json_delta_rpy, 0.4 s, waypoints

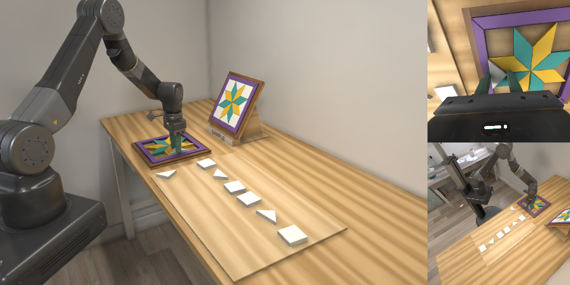R 639 -65 42, 0 0 -100, 60 80 0, 37. Base. Camera -387 -709 584, 83 39 -40, 41 -91 -4

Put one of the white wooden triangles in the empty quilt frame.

{"arm": {"position": {"x": -0.2, "y": 0.2, "z": -6.0}, "grip": 0.00}, "base": {"forward": -0.1, "left": 0.0, "turn_left": 0.0}}
